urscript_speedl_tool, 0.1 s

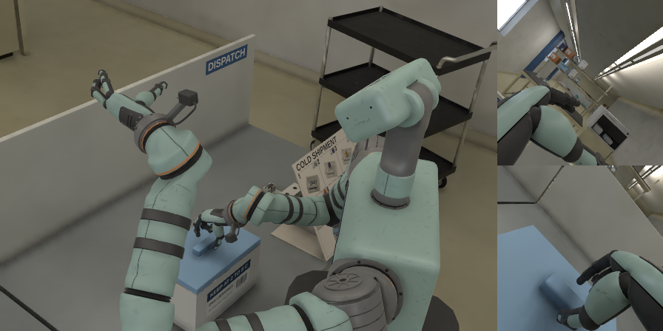R -29 999 1206, -14 99 9, -79 -17 58, 27, tips 13 12 104, 12 66 105, 6 36 56. L -156 458 943, 0 -8 100, 100 9 0, 81, tips 13 10 103, 18 -89 104, 3 -89 105. Base. Camera 2036, 4 54 84, 100 -7 0

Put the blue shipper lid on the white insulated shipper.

speedl(in_tool([-0.013, 0.030, -0.135, 0.00, 0.00, 0.00]), a=5) # right
rq_move(97) # right
set_thumb([0.000, -0.054, 0.001]) # right
set_index([-0.001, 0.055, 0.001]) # right
set_middle([0.000, 0.000, 0.000]) # right
speedl(in_tool([0.000, 0.000, 0.000, 0.00, 0.00, 0.00]), a=5) # left
rq_move(0) # left
set_thumb([0.000, 0.000, 0.000]) # left
set_index([0.000, 0.000, 0.000]) # left
set_middle([0.000, 0.000, 0.000]) # left
set_base([0.000, 0.000, 0.00])
